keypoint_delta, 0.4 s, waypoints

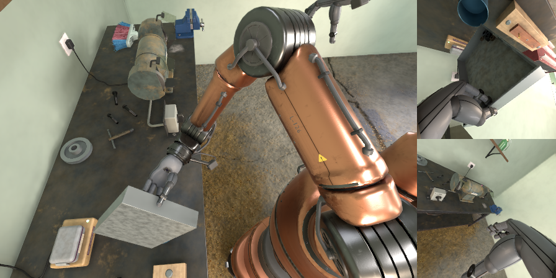R 294 312 568, 0 100 0, -58 0 82, 81, tips 13 -10 103, 18 89 104, 3 90 105, -11 90 102. L -121 465 145, -5 -32 -95, 77 -61 17, 0, tips 13 -33 104, 18 -41 104, 3 -46 103, -10 -48 98. Camera 814, -1 82 57, 100 1 0

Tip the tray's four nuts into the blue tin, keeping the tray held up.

R500500500 L511519506483473513482472513t513463474i498515492m501515491r500504498
